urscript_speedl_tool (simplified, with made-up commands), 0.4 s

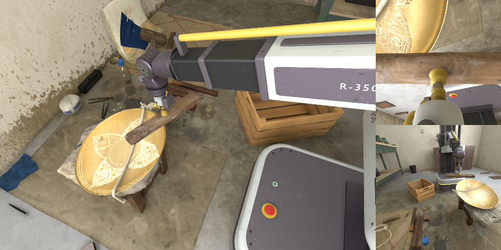R -89 596 460, 10 98 -16, 59 8 81, 0. Camera 1023, -2 82 57, 100 2 0

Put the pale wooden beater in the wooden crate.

speedl(in_tool([-0.105, 0.211, 0.010, -0.03, 0.08, 0.16]), a=5)
rq_move(255)
